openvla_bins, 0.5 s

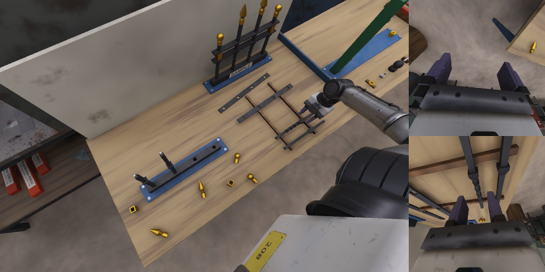R 456 -90 852, -23 49 84, 55 78 -31, 40. L -428 472 436, 0 37 93, 71 -66 26, 94. Base. Head -45 69. Camera 851, 0 -37 -93

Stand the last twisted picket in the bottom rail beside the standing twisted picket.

111 155 166 128 127 126 1 128 128 128 128 128 128 255 128 128 128 128 128
